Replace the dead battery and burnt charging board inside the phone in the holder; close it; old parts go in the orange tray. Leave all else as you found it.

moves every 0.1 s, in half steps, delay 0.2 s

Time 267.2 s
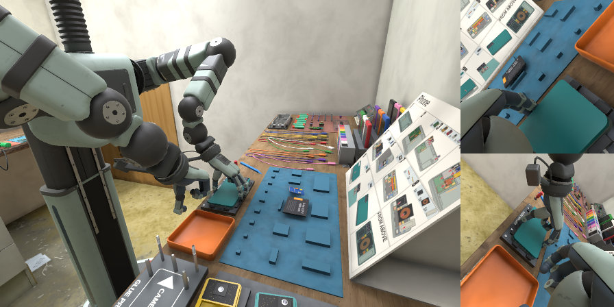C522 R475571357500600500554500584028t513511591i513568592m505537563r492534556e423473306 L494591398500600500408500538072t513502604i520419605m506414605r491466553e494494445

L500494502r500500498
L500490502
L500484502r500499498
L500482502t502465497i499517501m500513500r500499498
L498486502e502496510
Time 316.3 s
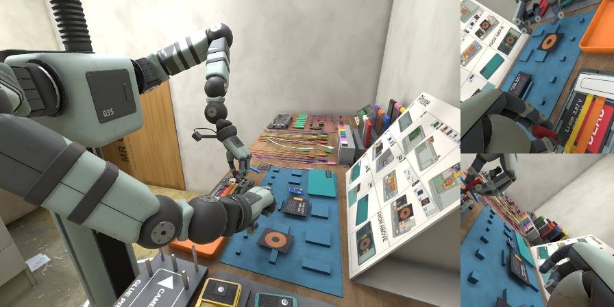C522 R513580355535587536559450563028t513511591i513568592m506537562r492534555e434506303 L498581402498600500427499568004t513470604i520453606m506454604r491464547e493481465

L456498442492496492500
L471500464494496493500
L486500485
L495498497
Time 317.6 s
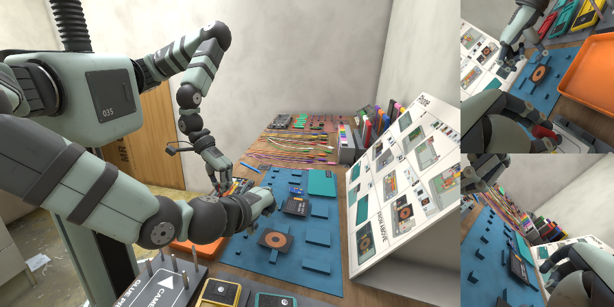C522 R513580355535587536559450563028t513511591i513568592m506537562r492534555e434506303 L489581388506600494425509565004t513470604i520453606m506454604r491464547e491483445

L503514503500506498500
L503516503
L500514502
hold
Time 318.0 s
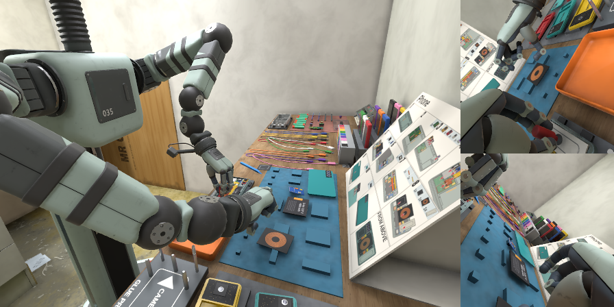C522 R513580355535587536559450563028t513511591i513568592m506537562r492534555e434506303 L490584388506600493427509567004t513470604i520453606m506454604r491464547e492485446

hold
L497494503
L497486503t502492498i498508497m500501500
L498476502
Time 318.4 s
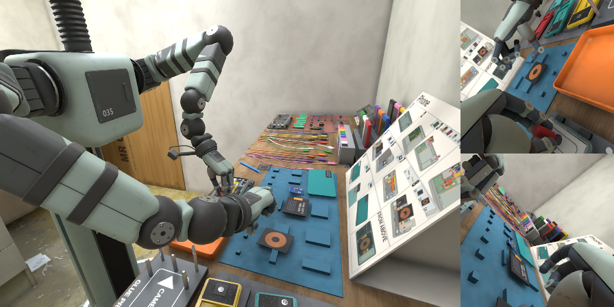C522 R513580355535587536559450563028t513511591i513568592m506537562r492534555e434506303 L490584388506600493427509567004t513470604i520453606m506454604r491464547e492486446

L498474502
L497482503
hold
hold
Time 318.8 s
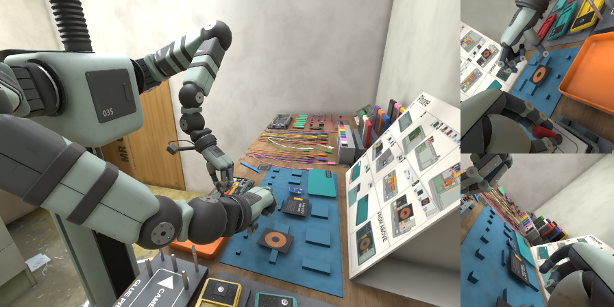C522 R513580355535587536559450563028t513511591i513568592m506537562r492534555e434506303 L490580388506600493427509567005t513471604i520453606m506454605r491464547e491482447

hold
L510498516t502491497m499503499
L522498534t502490497
L536498557e516508589
L548498575i498509497m500502499e513512618
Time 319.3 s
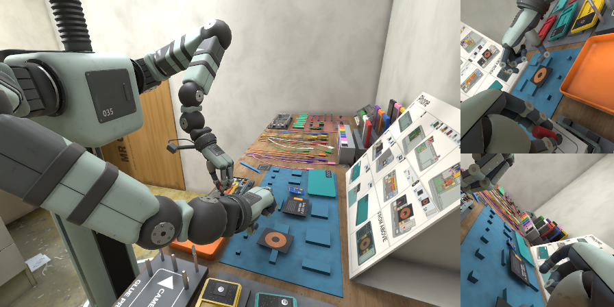C522 R513580355535586536559450563028t513511591i513568592m506537562r492534555e434506303 L491580390506600494427509567005t513471604i520453606m505454605r491464547e492482452

L557498587e502512633
L560496591t502489497e488512634
L558496591e478516626
L557500589500500500500e471518613
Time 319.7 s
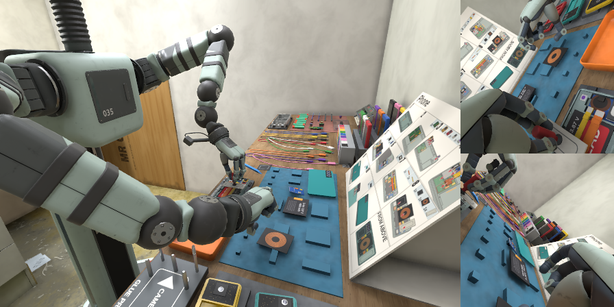C522 R513580355535587536559450563028t513511591i513568592m506537562r492534555e434506303 L502580406506600494426509567004t513471604i520453606m505454605r491464547e493484478

L550510575t502489496e474524584
L538524559m500503498
L522532534t502488496i498510496
L507532513500498500500
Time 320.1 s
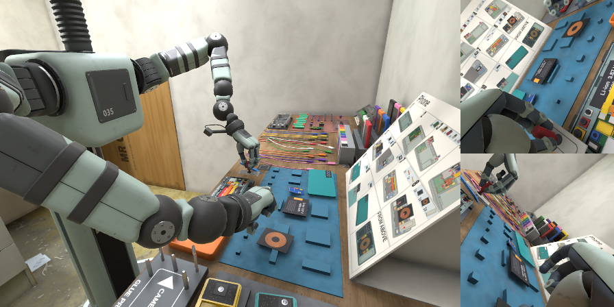C522 R513580355535587536559450564028t513511591i513568592m506537562r492534555e434506303 L513582423505600493426508567004t513470604i521453606m505454605r491464547e487488498

L500520500
hold
hold
L496498501
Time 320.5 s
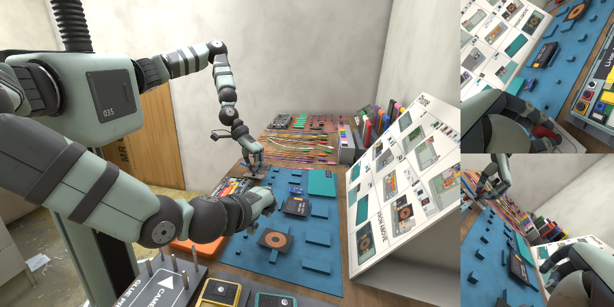C522 R513580355534587536559450563028t513511591i513568592m506537562r492534555e434506303 L515587426505600493426508567003t512470604i521454606m505454604r491464547e488492498

hold
hold
L494504501498488500500
L490510500496478501500
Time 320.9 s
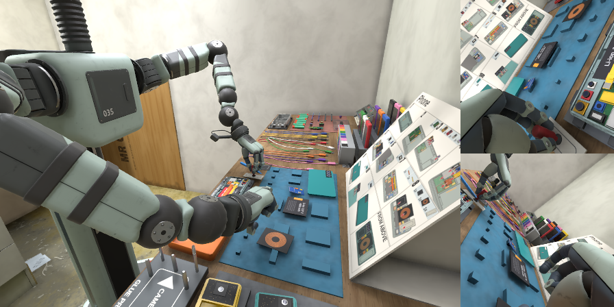C522 R513580355535587536559450564028t513511591i513568592m506537562r492534555e434506303 L515587426505600493426508567003t512470604i521454606m505454604r491464547e488492498

L490512500496482501500
L496508501
L498506500
L498504500t504489496i496510496m500503499
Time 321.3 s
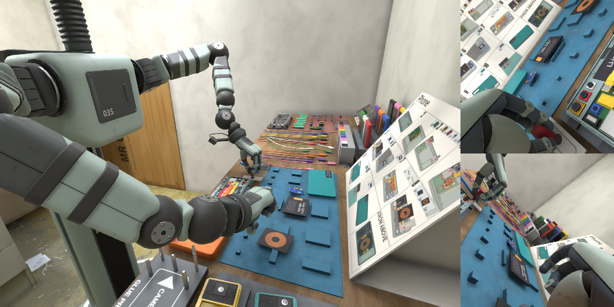C522 R513580355535587536559450563028t513511591i513568592m506537562r492534555e434506303 L514589426505600492419509558003t512470604i521454606m505454604r491464547e489493497

hold
hold
L503502497509500510500
L507504494515500521500
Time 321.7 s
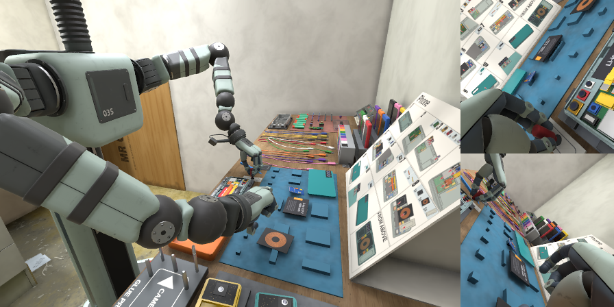C522 R513580355535587536559450563028t513511591i513568592m506537562r492534555e434506303 L514590426506600492419509558004t512470604i520453606m505454605r491464547e489494496

L508504492520500526500
L509504494521500528500
L509504494521500528500t504487496i498509496m500501500
L511504493518500527500
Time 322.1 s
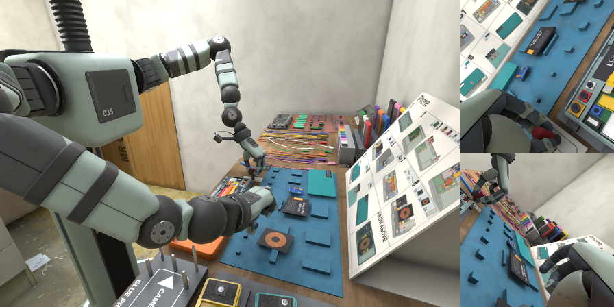C522 R513580355535587536559450563028t513511591i513568592m506537562r492534555e434506303 L515590425489599504419488558004t512472604i519455605m505455604r491464547e492488486

L511504493518500525500
L511504493518500525500i499506498
L505504495512500516500
L500502498
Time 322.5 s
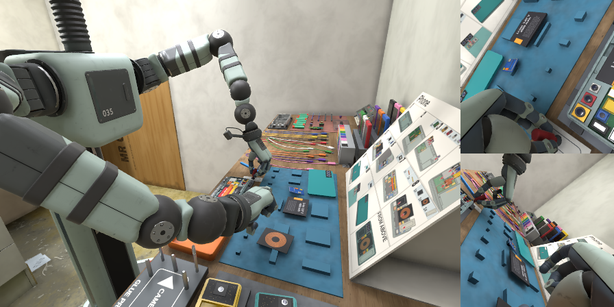C522 R513580355535587536559450563028t513511591i513568592m506537562r492534555e434506303 L517590424470594517423466555005t512473605i519455605m505455605r491464547e494485475

L495496503500500498500
L493490506494500493500i498509496m500502499
L493482506491500486500
L493478506488500484500
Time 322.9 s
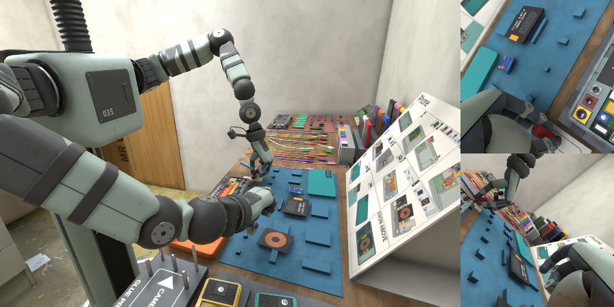C522 R513580355535587536559450563028t513511591i513568592m506537562r492534555e434506303 L517589424470594518424465554004t513471604i520453606m505454605r491464547e493485475

L493486504491500490500e496502526
L497494503
hold
hold
